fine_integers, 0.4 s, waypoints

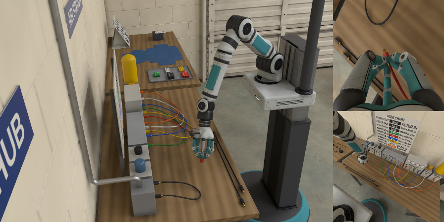R 509 337 92, 16 42 -89, -21 -87 -45, 6, tips 0 -11 140, 11 -5 143, 9 7 142, -9 6 142, -11 -5 143. Base. Camera 804 1659 1118, -9 -87 -49, -99 13 -5
50921,33712,9176,-26563,3399,-1552,595,0,-1065,14012,1094,-458,14314,897,670,14239,-900,646,14227,-1052,-453,14291,0,0,0

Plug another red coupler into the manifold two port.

54869,25550,9598,-26858,8458,-4610,1490,0,488,12883,-1984,636,11545,-1247,-1687,11503,1240,-1720,11485,2024,728,11552,6,3,1
